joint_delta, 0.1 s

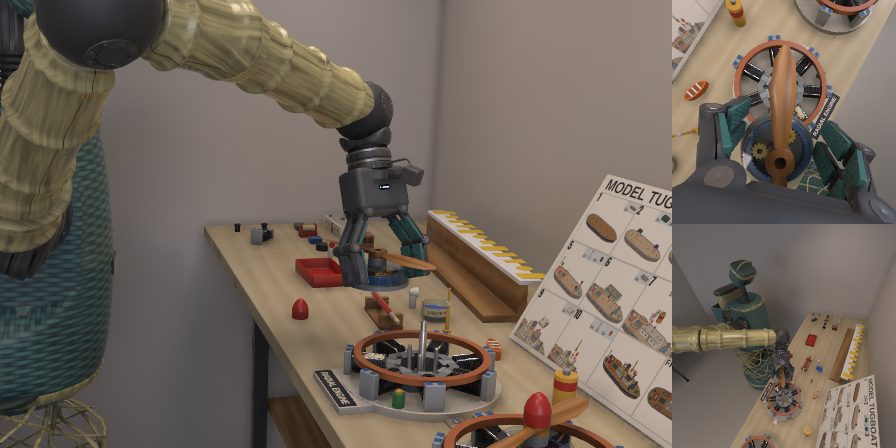R joints 157 52 32 125 -77 -84 -57, 587 -366 142, 12 -32 -94, -94 -33 -1, 89. Torso joints 394. Camera 287 -1454 457, 20 96 -21, 98 -20 4

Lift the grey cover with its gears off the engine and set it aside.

R497498533543492525436492
